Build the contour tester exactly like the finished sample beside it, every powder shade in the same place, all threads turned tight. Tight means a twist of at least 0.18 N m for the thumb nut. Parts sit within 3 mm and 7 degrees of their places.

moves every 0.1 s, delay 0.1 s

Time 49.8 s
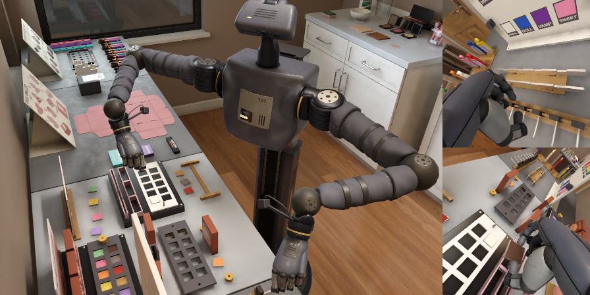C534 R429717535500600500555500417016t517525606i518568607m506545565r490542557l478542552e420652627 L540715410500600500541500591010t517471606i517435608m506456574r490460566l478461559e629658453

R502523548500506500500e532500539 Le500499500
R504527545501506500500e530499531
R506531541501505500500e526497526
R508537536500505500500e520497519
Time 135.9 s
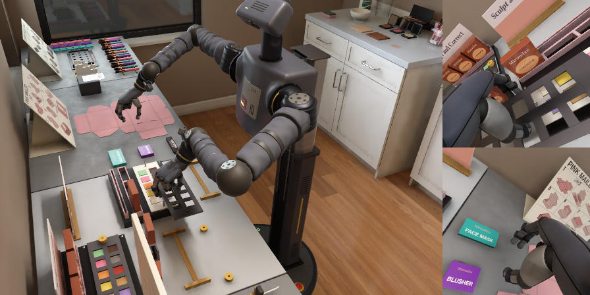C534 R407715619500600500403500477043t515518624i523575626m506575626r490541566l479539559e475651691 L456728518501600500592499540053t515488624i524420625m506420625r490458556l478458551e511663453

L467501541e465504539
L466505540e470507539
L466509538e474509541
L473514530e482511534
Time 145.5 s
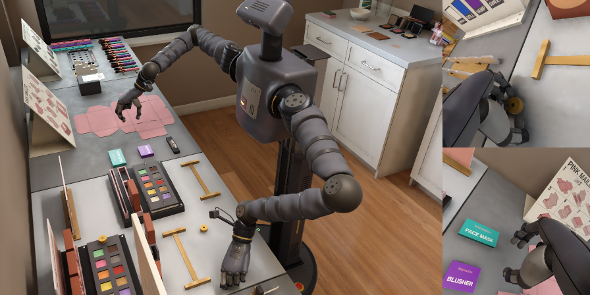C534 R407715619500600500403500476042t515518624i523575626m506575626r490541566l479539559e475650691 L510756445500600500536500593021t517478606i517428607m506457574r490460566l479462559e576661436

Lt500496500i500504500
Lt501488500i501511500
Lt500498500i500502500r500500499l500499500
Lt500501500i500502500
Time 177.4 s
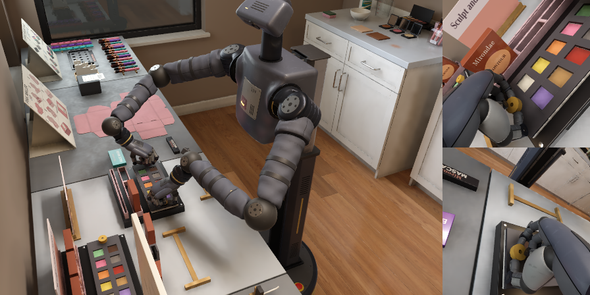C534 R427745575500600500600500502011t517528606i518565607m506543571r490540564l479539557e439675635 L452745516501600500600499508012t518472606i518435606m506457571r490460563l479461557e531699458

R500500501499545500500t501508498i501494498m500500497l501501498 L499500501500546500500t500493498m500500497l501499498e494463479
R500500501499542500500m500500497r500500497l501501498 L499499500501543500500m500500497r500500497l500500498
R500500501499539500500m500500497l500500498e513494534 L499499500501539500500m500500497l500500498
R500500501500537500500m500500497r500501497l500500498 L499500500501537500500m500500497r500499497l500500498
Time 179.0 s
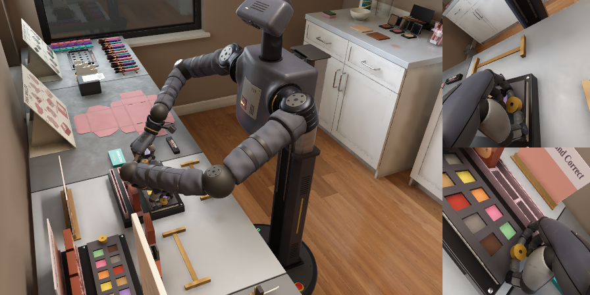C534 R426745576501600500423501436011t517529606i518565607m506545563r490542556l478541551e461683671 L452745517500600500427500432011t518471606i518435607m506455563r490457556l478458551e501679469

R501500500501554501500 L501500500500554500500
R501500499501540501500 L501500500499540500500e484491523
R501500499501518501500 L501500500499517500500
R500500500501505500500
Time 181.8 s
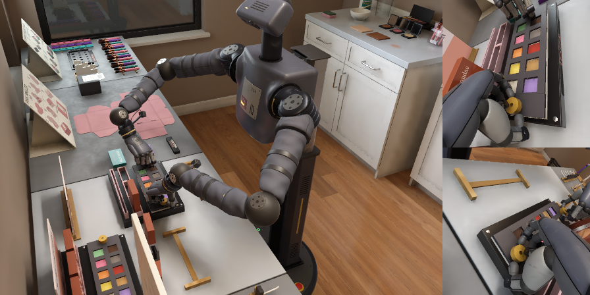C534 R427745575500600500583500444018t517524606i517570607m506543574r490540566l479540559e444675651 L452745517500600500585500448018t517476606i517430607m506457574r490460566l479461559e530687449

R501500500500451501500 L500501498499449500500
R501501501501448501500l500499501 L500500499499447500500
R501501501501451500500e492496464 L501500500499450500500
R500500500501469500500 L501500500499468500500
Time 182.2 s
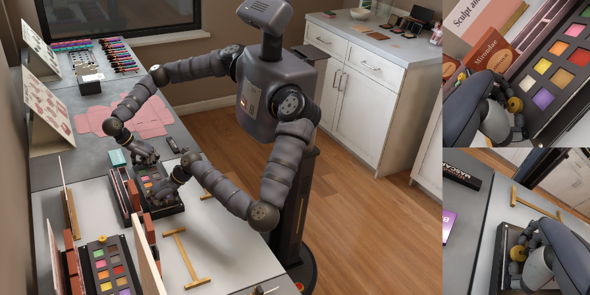C534 R427745575500600499599500515018t517524606i517570607m506543574r490540566l479539559e439675634 L452745516500600501598500521018t517476606i517430607m506457574r490460566l479461559e533704460

hold
L500501500499498499500
hold
R500500500t501504500i501496500 Lt500496500i500504500
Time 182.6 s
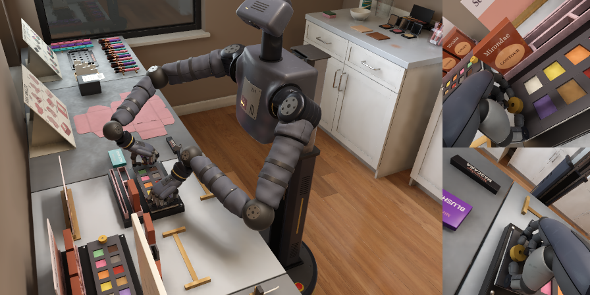C534 R427745575500600500595500533018t517524606i517570607m506544574r490540566l479539560e438673629 L452745516500600500592500539018t517476606i517430607m506457574r490460566l479461559e530708466

R500500500500502501500t501510500i501492500 L500500501500502500500t500491500i501508501
R499499500499505501500t500502499i500498499 L500500501500505499500t500497499i500502499m500500499r500500499
R500499500499510500500t500503498i500498498m500500497r500500498l501501498 L500500501500511499500t500497498i500502498m500500497r500500497l500500498
R500500500500518500500t501506497i501495497r500500497 L500500500500518500500t500494497i501505497
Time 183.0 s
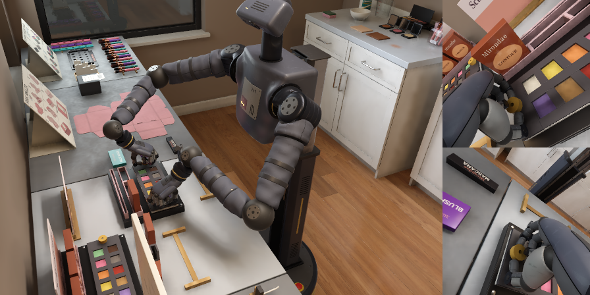C534 R427745575499600499596501527013t517527606i517566607m506544574r490540566l479539559e438673630 L452745516501600500594499534013t517473606i517434607m506457574r490460566l479461559e530708466

R499500500500533500500t501506498m500500497r500500497l501500497 L499500500500533500500i501505498m500500497r500500497l500500497
R499500500500546500500t501507498i501493498m500500497r500500497l500500498e508501534 L499500500500546500500t501492498i501506498m500500497r500500497
R499500501499551500500m500500497r500500497l500500498 L499499500501552500500m500500497r500500497l501499498
R499500501499551500500t501507498m500500497r500500497l500500498 L499500501501552500500m500500497r500500497l501499498e491456473
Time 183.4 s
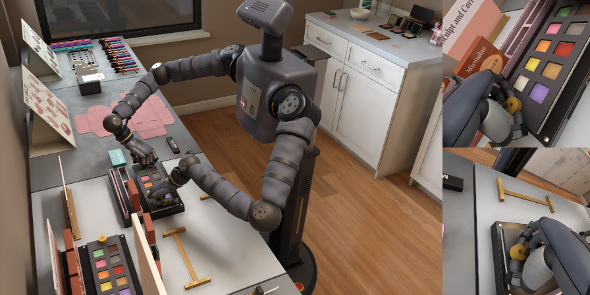C534 R426745575499600500596501473011t517529606i518565607m506544569r490540562l479539556e440674639 L452745517501600499598499479011t518471606i518435606m506457569r490460562l479460556e533700457

R499500501499545500500m500500497r500500497l501501498 L499500501501546500500i501506498m500500497r500500497l500499498e480449478
R500500501499539500500m500500497l501501498 L499499500501539500500m500500497l500500498e476454488
R500500501499537500500m500500497r500501498l500501498 L499500500501535499500t500493497m500500497r500499497l500500498
R500500501499537500500 L499500501501536499500
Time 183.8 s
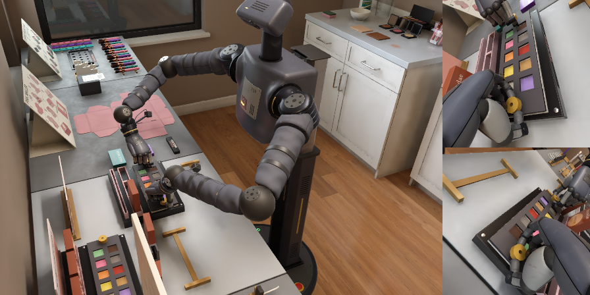C534 R426745575499600500559501419011t517529606i518565607m506544565r490540559l479540553e446674656 L452745517500600499564499423011t518471606i518435607m506457565r490460559l479459553e526681448

R500500501500539500500m500501498r500501498l500501498e512489525 L499500501501539500500m500499498l500499498
R500500501500539500500 L499499501501540500500
R500500501500536500500 L500499502501537500500m500499499r499499499
R500500501499533500500r499501499 L500500502500534499500e477500518
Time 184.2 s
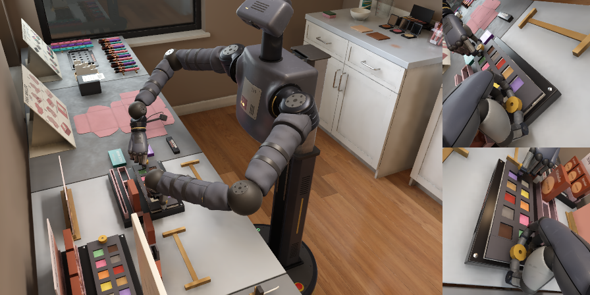C534 R426745576499600501504501400011t517529606i518565607m506545563r490541557l479541551e451670667 L452745517500600500512500401011t519471606i518435607m506456563r490459557l478459551e518680452

R501500501499532500500e512509511 L500500502500533499500
R501501500500534499500e515523509 L500499502500534499500r500498500
R501501500500536499500e516530505 L501499502500536500500
R501500500500537500500e517535501 L501500502500537500500
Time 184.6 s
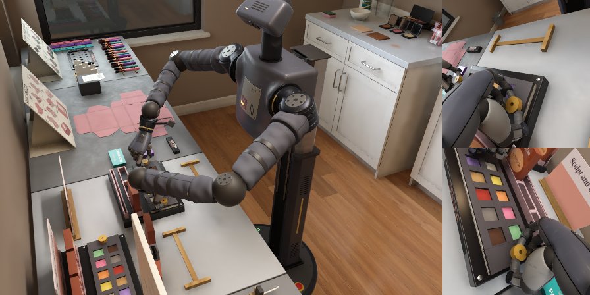C534 R426745576500600500456500410011t516529606i518565607m506545563r490542556l478542551e456673671 L452745517500600500462500408011t519471606i518435607m506455563r490457556l478458551e508680461

R500500500500543501500e515540492 L501500502499543499500
R500501501500550501500 L501500502499550499500
R500500501500554500500 L501500501499554499500
R500500500501553500500 L502500501499552499500e478491532
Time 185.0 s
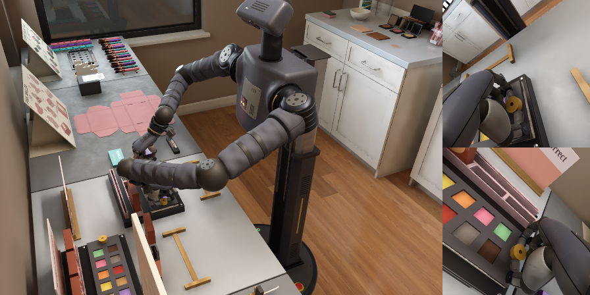C534 R426745576500600499409499458011t516529606i518565607m506545563r490542556l478542551e462689669 L452745517500600501412500453011t519471606i518435607m506455563r490457556l478458551e496677474

R500500500501535500500 L501499501499534499500
R500500500501513500500 L501499501499513499500
hold
hold
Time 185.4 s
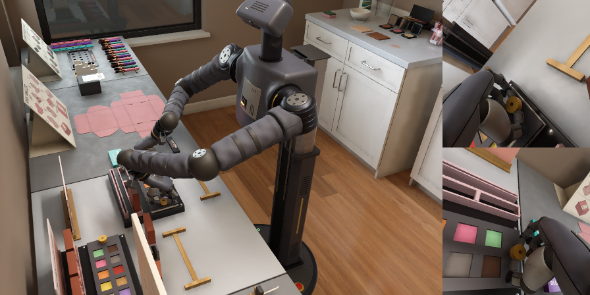C534 R427745576499600499400499498011t516529606i518565607m506545563r490542556l478542551e463700658 L452745517500600500400500491011t519471606i518435607m506455563r490457556l478458551e491675482

R500500500501498500500t501504498i500496499r500501500 L501500501500498500500t499496499i501504499
R500500500501495500500t500501500i500499500r500500499 L501500501500495500500t500499500i500501500
R500500500500490500500t500499500i500501500r500499500 L501500501500490500500t500501500i500499500
R499500500500482500500t500497500i500502499r500499500 L500500500499482500500t500503500i500497500
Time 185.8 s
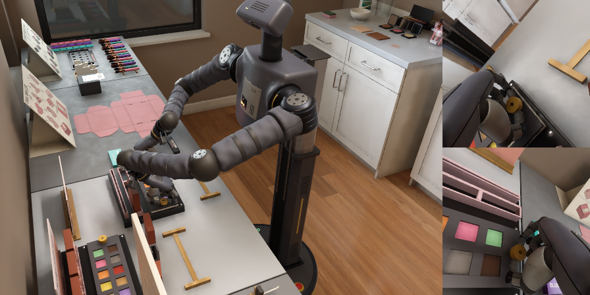C534 R427745576499600500400499492012t516528607i517566608m506545563r490542556l478542551e462699658 L452745518501600500401501486012t519472607i518434607m506455563r490457556l478458551e491675482

R499501500501467499500t500496501i500503499e499474525 L500500500499467500500t499503500i499497500
R499501500501454499500t499497500r500501500 L500501500500454500500
R500500500500450500500 L500500499500450500500e526507465
R501500499499450500500t500499499m500499505r500500503l500498502e490459517 L500500498500450500500t500501500m500501503r500501502l500501501
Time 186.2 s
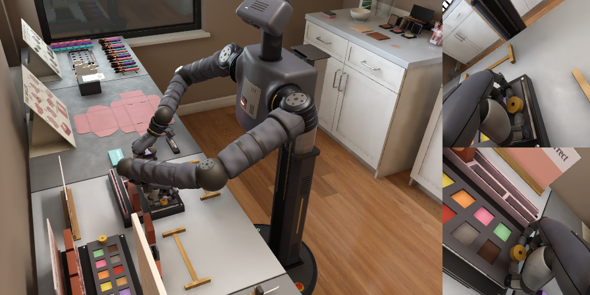C534 R426746576500600501419501441018t516524607i517569607m506545563r490542556l478542551e462689668 L452745518501600500423500436017t518475606i517431607m506455563r490457556l478458551e496678474

R500499500499457499500i500501501m500500506r500499504l500498505e483456507 L500500498500456501500
R498499501499465500500m500500506r500499507l501498505e484465499 L500500498500464501500l500500501
R499500500499469500500m500500506l500500502e485474494 L500500499500469500500t499501500m500500505r500502503l501502503
R499500501500469499500m500499505r500500504l500500502 L499500499500469500500i500499500r500502503
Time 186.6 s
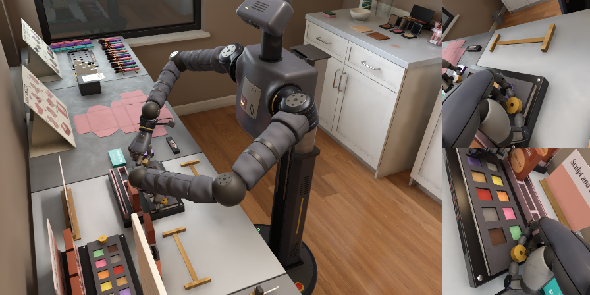C534 R426745576499600500468500405019t516524606i517570608m506544570r490541562l479539556e457673671 L452745517501600499474499403017t518476607i517431607m506456566r490458558l478459552e508679461

R499499500500468500500 L500500499501468501500m500500505r500502503l501502503
R501500499500468500500r500500502l501499503 L500500499501468501500r500500502
R501500499500467500500l501500502 L501500499500468500500r500500502l500500502e518494485
R501499499500465500500 L501500499499466500500m500500501r500500502
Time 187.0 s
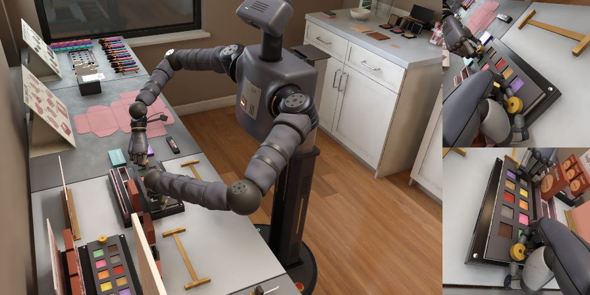C534 R426745576499600500515500401018t516524606i517570608m506543574r490541565l479539558e452670667 L452745517500600500523500403018t517476607i517430607m506456572r490460562l479462556e518680453

R501500499500463500500l500500501 L500500499499464500500r500500502
R501500499500463500500 L501500500500463500500m500500501r500500502l501500501e519511494
R501500499500462500500 L502500501501462500500l501500501e525532501
R501500499500460500500m500500501e485502466 L501500500500461500500m500500501r500500501l500500501e525545510
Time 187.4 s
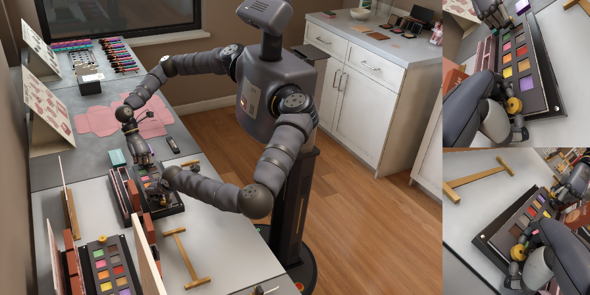C534 R426745575499600500560500420018t516524606i517570608m506543574r490541566l479539559e447674657 L452745517501600499565499424018t517476607i517430607m506457573r490460564l479462557e525679448

R501500499501458500500 L500500498499458500500m500500501r500500501l500500501e520546518
R500500500501454500500 L500501498499452500500
R500500501501450500500 L500501499499448501500m500500501l500499501
R501500500500448501500e490497461 L500500500499447501500
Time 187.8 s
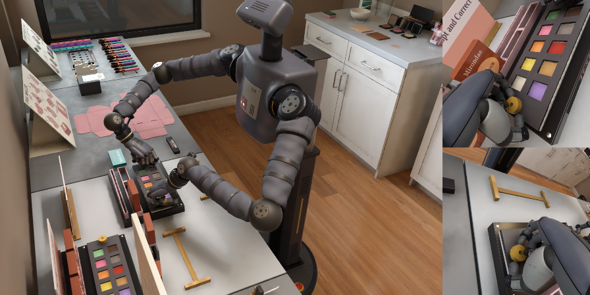C534 R427745575500600499598500482018t516524606i517570608m506543575r490541566l479539559e441675642 L452745516501600500599499488018t517476607i517430607m506457574r490460565l479462558e534698455

R501501500501455501500 L501500500499455500500
R500500500501475501500 L501500500499475500500
hold
hold
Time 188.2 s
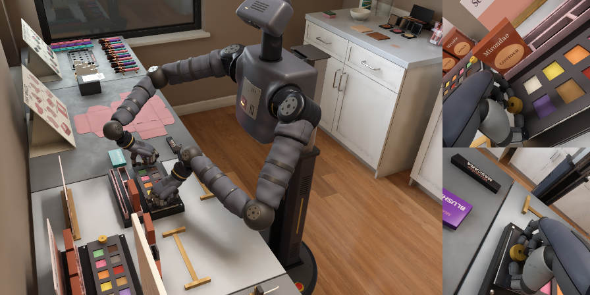C534 R427745575500600499594501533018t516524606i517570608m506543575r490541566l479539560e438674629 L452745516499600500592500539018t517476607i517430607m506457574r490460566l478461559e531709467

hold
R500500500500502500500t501506500i500493500 L500500500500502499500t501493500i501506501
R500500500501505499500i500499500 L500500500500505499500t500494500i500501500
R500500500501511499500t500503499i500497499m500500498r500500499l500501499 L500500499500510499500t500497499i500503499m500500499r500500499
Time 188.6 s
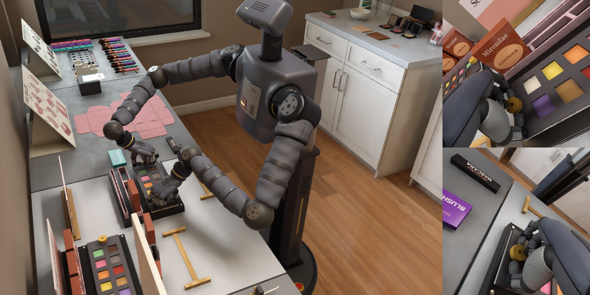C534 R427745575500600500595501532016t517525606i517568608m506543575r490541566l479539560e438674629 L452745517500600500592500538016t517475607i517432608m506457574r490460566l478461559e530709467

R500500500500518500500t501504498i501495497m500500497r500500497l501500497 L500500500500518500500t499502499i500502499r500500501
R500500501500533501500t501506497i501493497m500500497l501500497e504500524 L499500500500533500500t500499499i501505499m500500498r500500499l501500499e508479475
R499500501500547501500t501506498m500500497r500500497l501501497 L499500500500547500500t500495498i501507498m500500497r500500497l501500497
R499500501500552500500t501508498i501494498m500500497r500500497l501501497 L500500500501552499500t500494498i501507498m500500497
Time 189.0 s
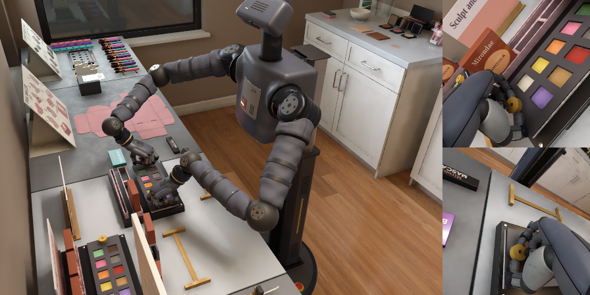C534 R427745575499600501600501492011t517528605i518565607m506543571r490540563l479539557e439674634 L452745516501600499600499499012t517473606i518435607m506457572r490460565l479461559e532704460

R499499501499551500500m500500497r500500497e514498544 L500500502501552499500t500493498i501508498m500500497r500500497l501500497e491457474
R500499501499546500500t502507498m500500497r500500497l500500498 L500500502502546500500m500500497r500500497e480450479
R500500501499540500500i501493498m500500497r500501497l500500498 L500500500502540500500t501493498m500500497l500500498e477454487
R500500501499538500500m500500497 L500500499501537500500m500500497r500500497l500500498
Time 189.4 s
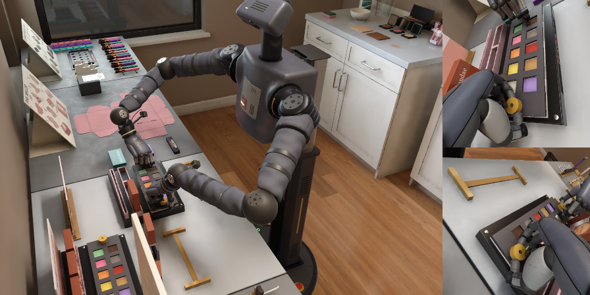C534 R426745575500600501569501428011t516529606i518565607m506543567r490540559l479540553e444674652 L452745517501600499573499432011t517472606i518436607m506456568r490460561l479461555e529685449

R500500501499539500500m500500497r500501498l500501498 L500500500500537500500i501508497m500500497l500500498
R500500501500539501500 L500500501501539499500
R501500501500538501500m500501498r499501498e511488521 L501500501501539499500m500499497r499499498l500499498
R501500501500536500500 L501500501501537500500
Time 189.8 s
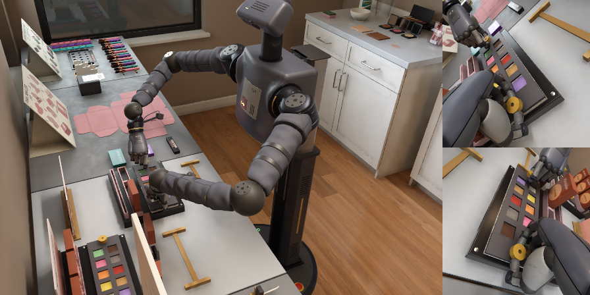C534 R426745576500600501525501403011t517529606i518565607m506543564r490542557l479541551e450672664 L452745517501600499532499405011t518472606i518436608m506456565r491460559l479461553e520679451

R501500501500534500500e509498513 L501500501501534500500
R502500501500533501500e513511512 L501500501500533500500t499493497m500499499r500498499l500499499
R502500500500534500500e515521509 L500500501500534500500
R501501500500535500500e516529505 L500500501500535500500
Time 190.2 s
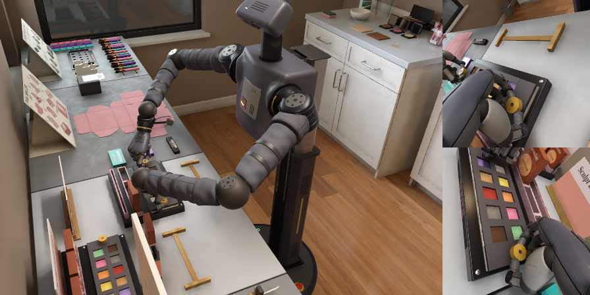C534 R426745576500600501467501406011t517529606i518565607m506544563r490542556l479541551e455671671 L452745517501600500473500404011t518471606i518436608m506455563r490458557l478459551e510680459

R501500500500537501500e516535500 L501500500500537500500
R501500500500544501500e514539492 L501500500500544500500
R501501500500551500500 L501501501500550500500
R501500500500554500500 L501500501500553500500e474490535
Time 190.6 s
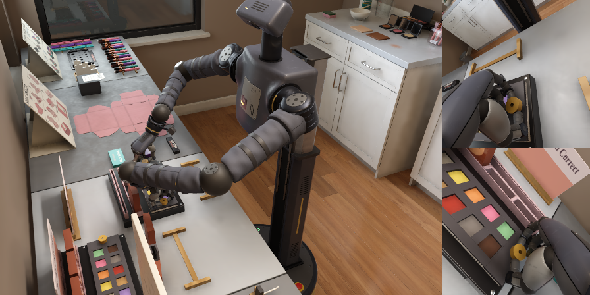C534 R426745576501600500418500443011t517529606i518565607m506544563r490542556l478541551e462685670 L452745517501600500421501438011t517471606i517436608m506455562r490458556l478459551e499679470

R501500500501551501500 L501500500500550500500
R501500500501532501500 L501500500500531500500
L500500500499511500500
hold
